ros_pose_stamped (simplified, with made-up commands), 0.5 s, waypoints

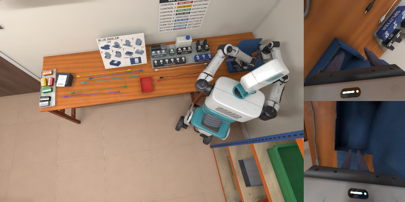R 662 -142 874, 10 6 -99, 82 56 11, 21. L 529 47 870, 34 39 -86, 4 90 43, 80. Base. Camera -551 351 2217, 28 14 -95, 44 -90 0
right_pose: {position: {x: 0.6616, y: -0.1423, z: 0.8744}, orientation: {x: 0.469, y: 0.881, z: 0.049, w: 0.029}}
right_gripper: {position: 0.0209}
left_pose: {position: {x: 0.5288, y: 0.0469, z: 0.8702}, orientation: {x: 0.057, y: 0.962, z: 0.213, w: 0.163}}
left_gripper: {position: 0.0800}
base: {forward: 0.0000, left: 0.0000, turn_left: 0.000}

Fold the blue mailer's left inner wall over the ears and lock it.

right_pose: {position: {x: 0.6619, y: -0.1420, z: 0.8618}, orientation: {x: 0.470, y: 0.881, z: 0.047, w: 0.026}}
right_gripper: {position: 0.0217}
left_pose: {position: {x: 0.5504, y: 0.0444, z: 0.8671}, orientation: {x: 0.346, y: 0.887, z: 0.298, w: 0.068}}
left_gripper: {position: 0.0795}
base: {forward: 0.0000, left: 0.0001, turn_left: 0.000}
